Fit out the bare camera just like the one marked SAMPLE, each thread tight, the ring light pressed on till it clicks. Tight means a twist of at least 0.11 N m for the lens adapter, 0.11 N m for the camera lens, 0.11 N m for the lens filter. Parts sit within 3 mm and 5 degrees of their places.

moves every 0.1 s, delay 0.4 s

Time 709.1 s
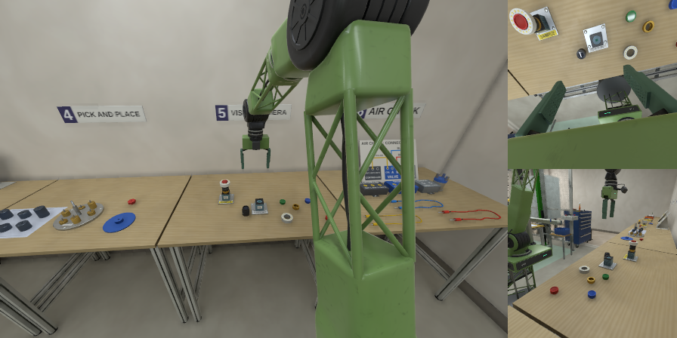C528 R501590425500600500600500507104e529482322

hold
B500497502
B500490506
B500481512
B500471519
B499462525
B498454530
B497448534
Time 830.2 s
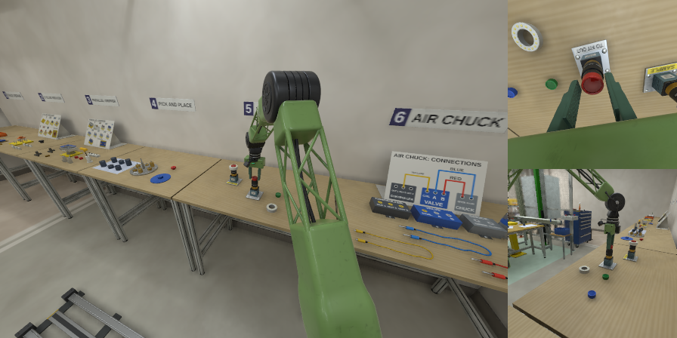C527 R500633468500600500401500517042e522511371

R500500500500540500500
R500500500500540500500
R500500500500540500500
R500500500500540500500
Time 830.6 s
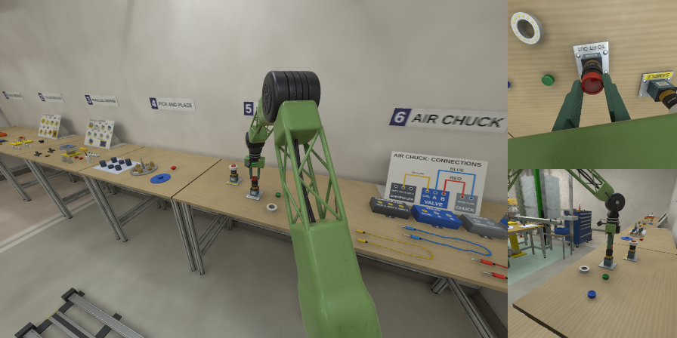C527 R500633468500600500406500535033e522511371

R500500500500540500500
R500500500500540500500
R500500500500540500500
R500500500500540500500
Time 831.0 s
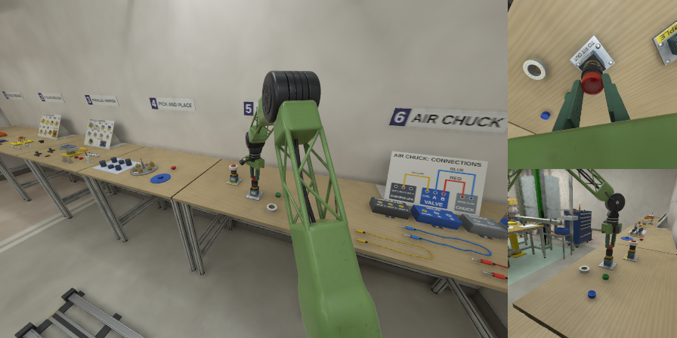C527 R500634468500600500443500582032e522511371

R500500500500540500500
R500500500500540500500
R500500500500540500500
R500500499500540500500
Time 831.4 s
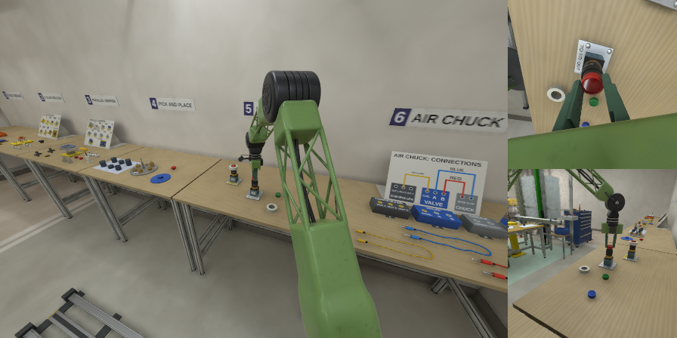C527 R500634468500600500500500600032e522511371

R500500499500540500500
R500500499499540500500
R500500499499540500500
R500500499500540500500
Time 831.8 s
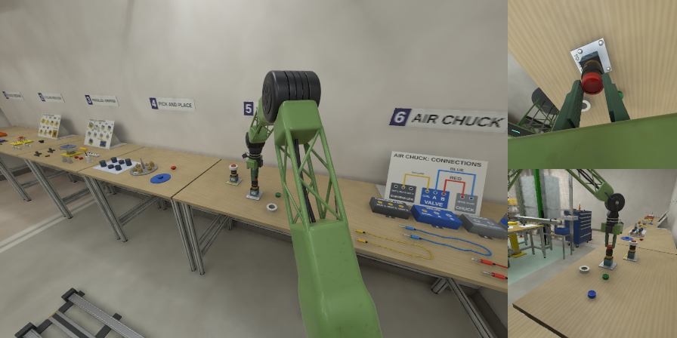C527 R500634468500600500557500582032e522511371

R500500499500539500500
R500500499499539500500
R500500499499540500500
R500500499500540500500
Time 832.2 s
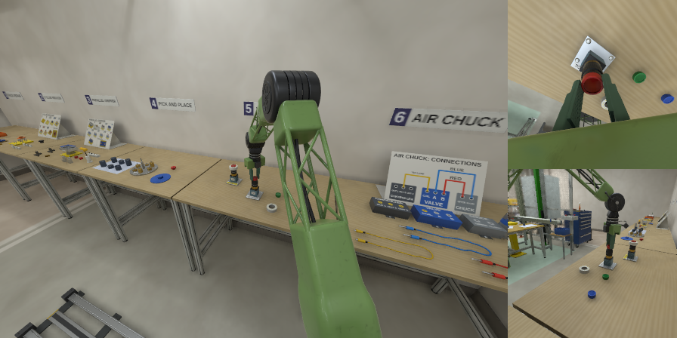C527 R500634468500600501594500535032e522511371

R500500499500540500500
R500500499499540500500
R500500499499540500500
R500500499500540500500
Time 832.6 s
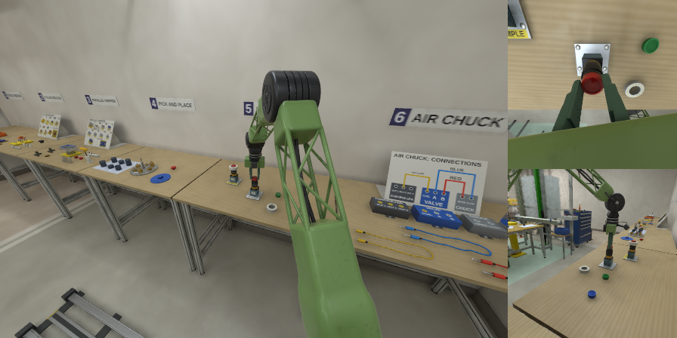C527 R500634468500600500599500483032e522511371

R500500499500540500500
R500500499500540500500
R500500499500540500500
R500500500500540500500
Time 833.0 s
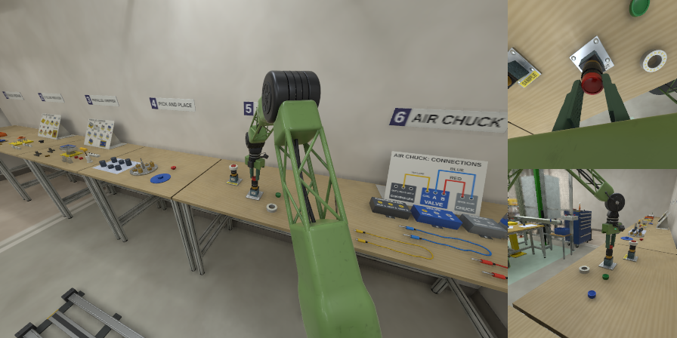C527 R500634468500600500571500430032e522511371

R500500499500540500500
R500500499500540500500
R500500500500540500500
R500500500500540500500
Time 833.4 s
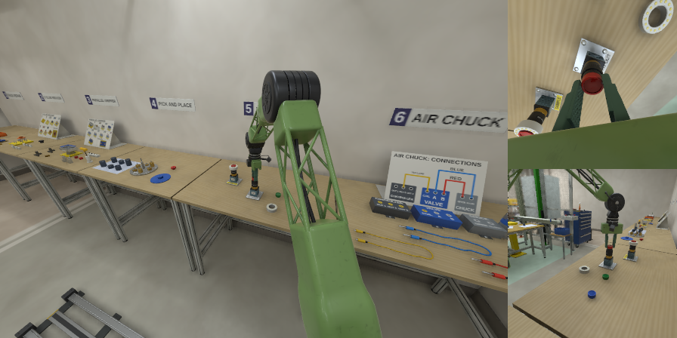C527 R500634468500600500511500401032e522511371

R500500500500540500500
R500500500500540500500
R500500500500539500500
R500500500500537500510
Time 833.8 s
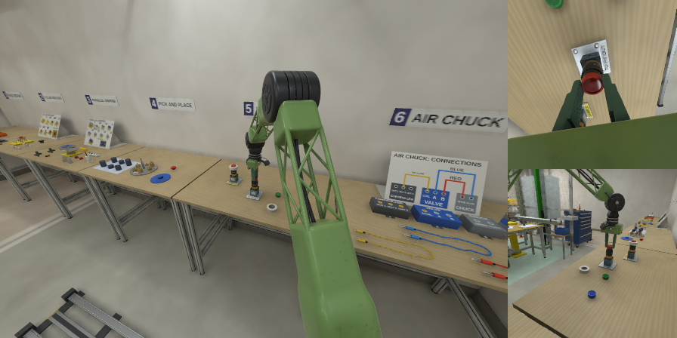C527 R500634468500600500452500412032e522511371

R500500500500523500509
R500500500500508500500
hold
hold
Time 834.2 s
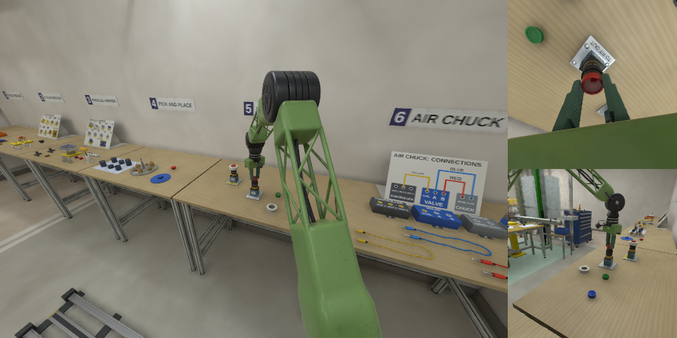C527 R500634468500600500412500453036e522511371

hold
R500500500500483500500
R500500500500466500500
R500500500500459500500
R500500500500459500500
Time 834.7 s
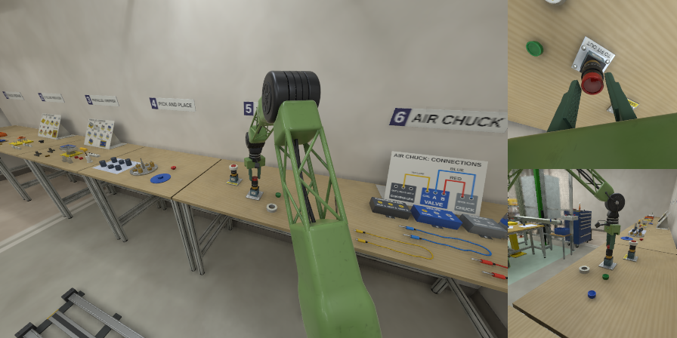C527 R500634468500600500409500460041e522511371

R500500500500460500500
R500500500500460500500
R500500500500459500500
R500500500500459500500
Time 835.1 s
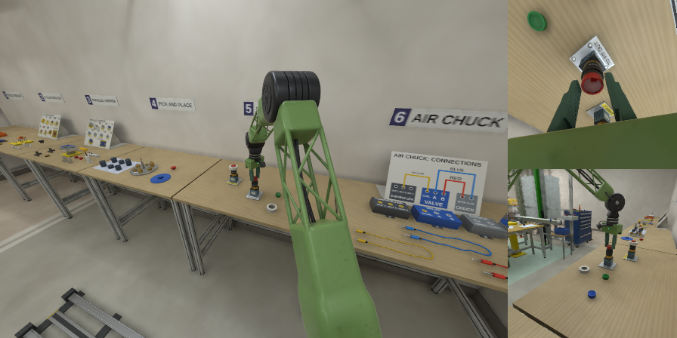C527 R500634468500600500444500417041e522511371

R500499500500460500500
R500499500500460500500
R500500500500459500500
R500501500500459500500
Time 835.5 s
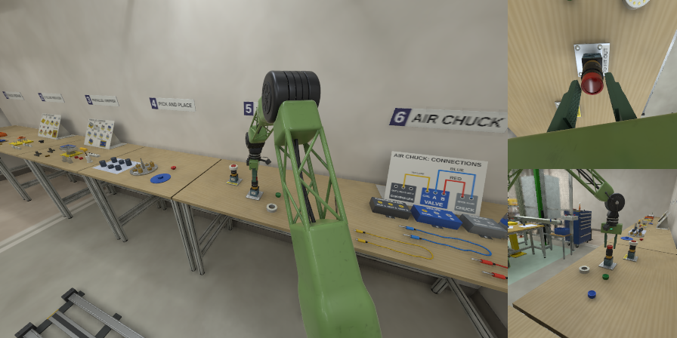C527 R500634468500600500502500400041e522511371

R500500500500460500500
R500500500500460500500
R500500500500459500500
R500500500500459500500
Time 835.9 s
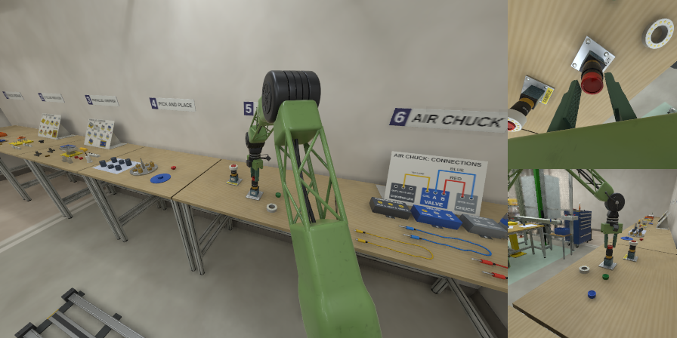C527 R500634468500600500553500415041e522511371

R500500500500460500500
R500500500500460500500
R500500500500459500500
R500500500500459500500
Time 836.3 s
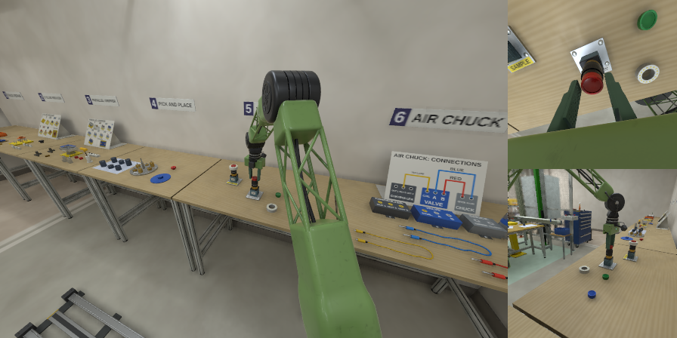C527 R500634468500600500592500462041e522511371

R500500500500460500500
R500500500500460500500
R500500500500459500500
R500500500500459499500
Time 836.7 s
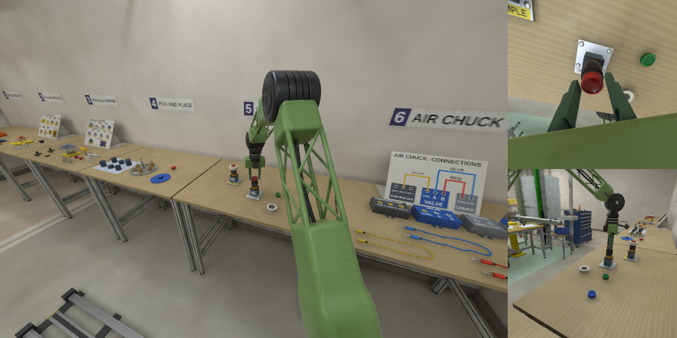C527 R500634468500600500596500530041e522511371

R500500500500460499500
R500500500500460500500
R500500500500459500500
R500500500500459500500
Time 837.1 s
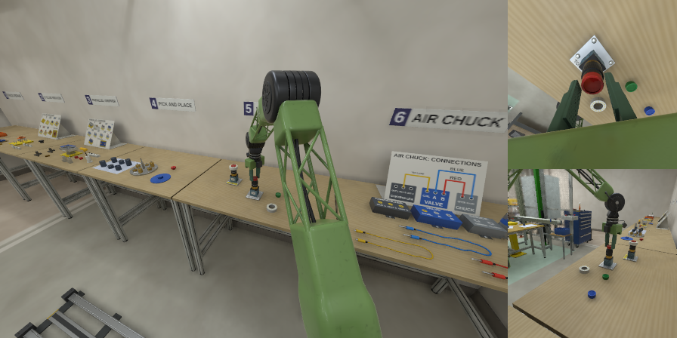C527 R500634468500600500561500579041e522511371

R500500500500460500500
R500500500500460500500
R500500500500460500500
R500500500500459500500
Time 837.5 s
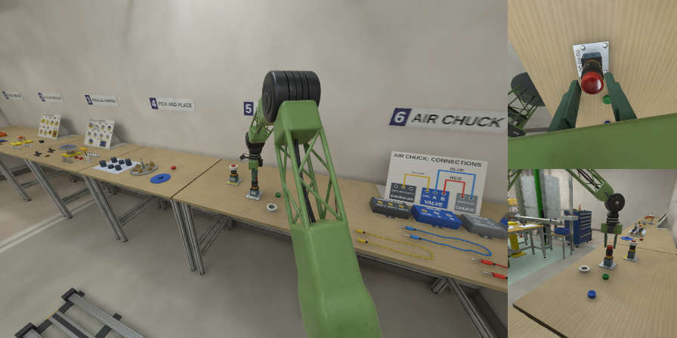C527 R500634468500600500512500599041e522511371

R500500500500459500500
R500500500500470500482
R500500500500500500500
R500500500500528500500
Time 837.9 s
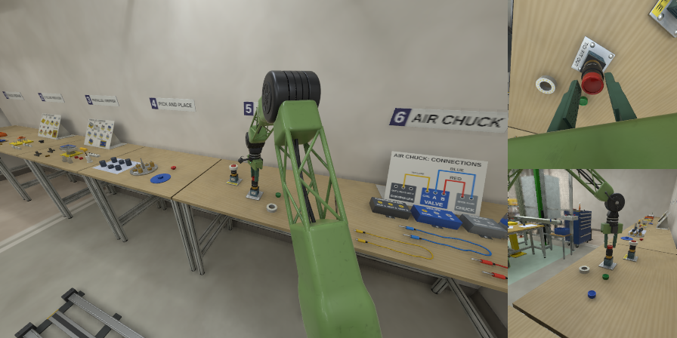C527 R500634468500600500453500588041e522511371

R500500499500539500500
R500500500500540500500
R500500500500540500500
R500500500500540500500
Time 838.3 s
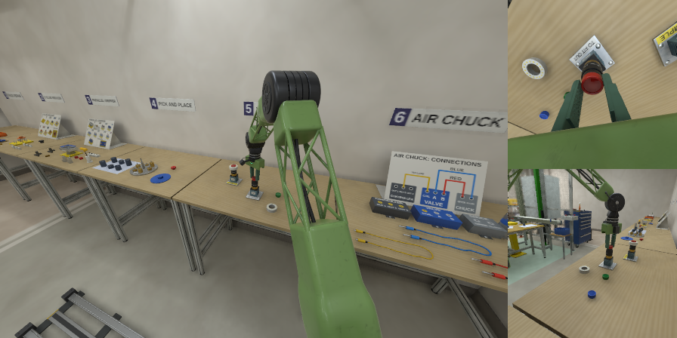C527 R500634468500600500441500581033e522511371

R500500499500540500500
R500500500500540500500
R500500500500540500500
R500500500500540500500
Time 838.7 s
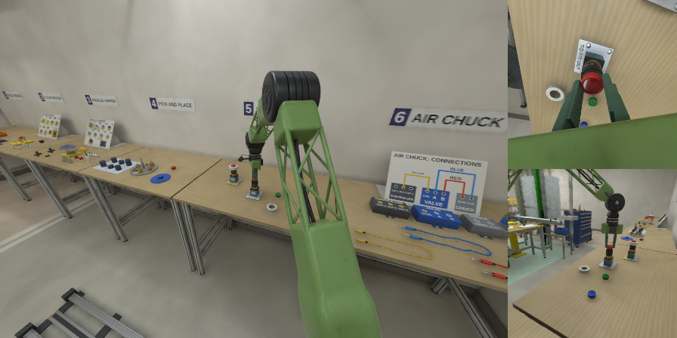C527 R500634468500600500498500600033e522511371

R500499499500540500500
R500499499500540500500
R500500500500540500500
R500500500500540500500
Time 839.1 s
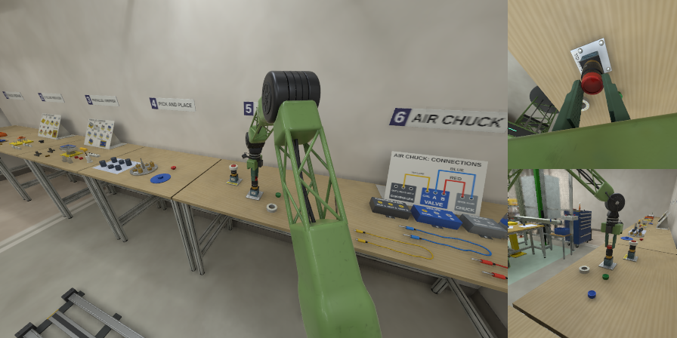C527 R500634468500600500549500587033e522511371

R500500500500541500500
R500500499500541500500
R500499499500540500500
R500500500500541500500
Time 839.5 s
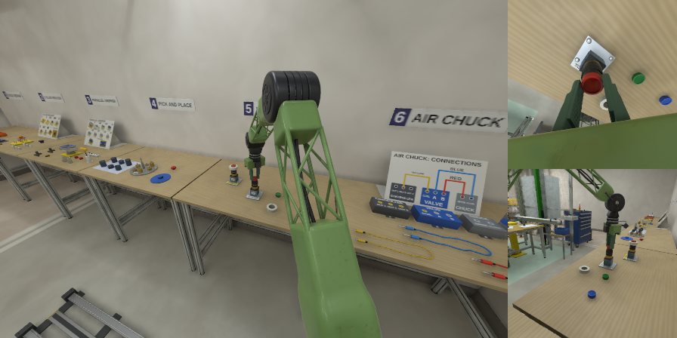C527 R500634468500600500593500537033e522511371

R500500501500542500500
R500500500500537500500
R500500500500521500500
hold
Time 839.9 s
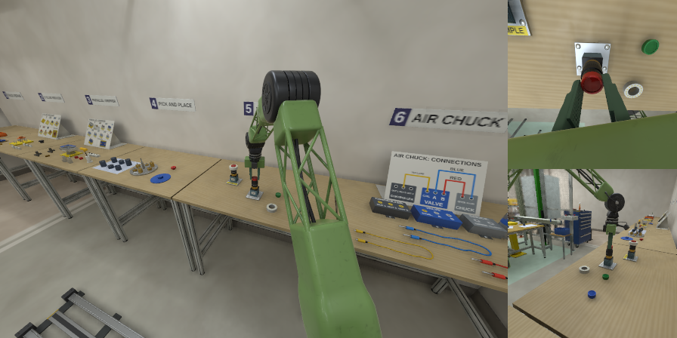C527 R500634467500600500598500478033e522511371

hold
R501500500500501500514
hold
hold
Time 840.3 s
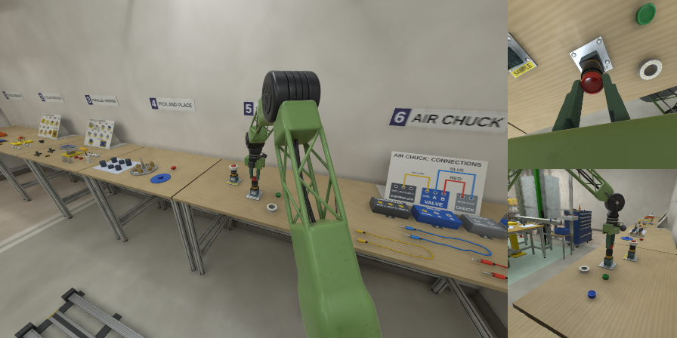C527 R500634468500600500585500448032e522511371

hold
hold
hold
R500490500
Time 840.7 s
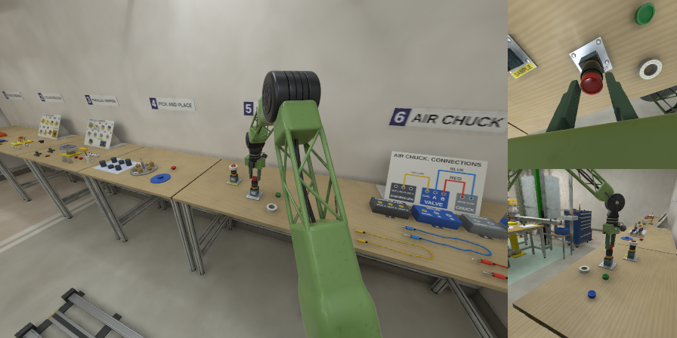C527 R500634467500600500585500447047e522511371

R501479498500500500528
R507467489
R515466480
R523486468
R528512462
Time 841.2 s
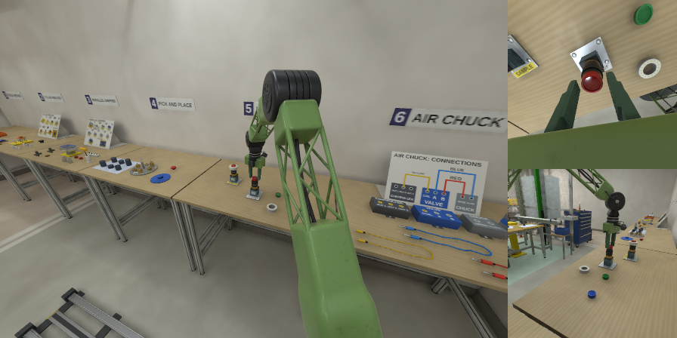C527 R500629467500600500585500447047e522509369

R529528460
R528532460500499500500
R526537463
R523541468
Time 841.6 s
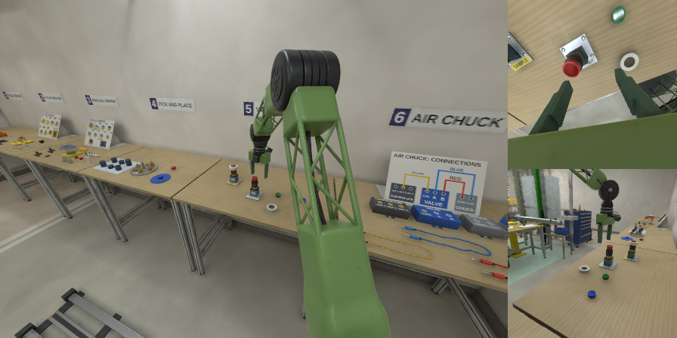C527 R508622457500600500585500447074e526502360

R517542477
R510539486
R504530494
R502519498
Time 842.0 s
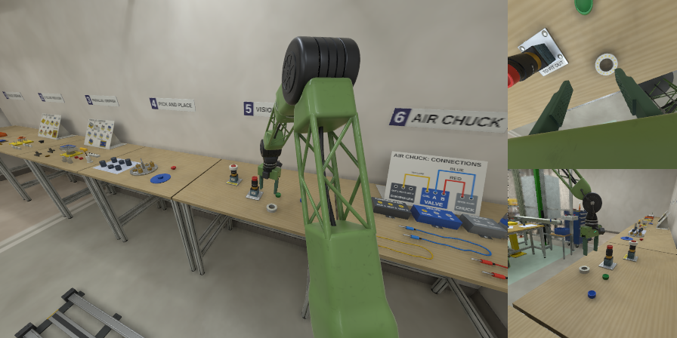C527 R519638441500600500585501448074e532498355

R501508499
R500502500
hold
hold
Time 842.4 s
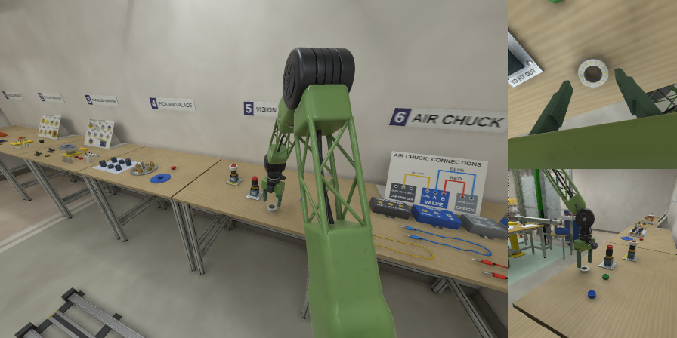C527 R523652435500600500585500448074e533501360

R500505501
R500509501
R500514500
R500515500
R500512501
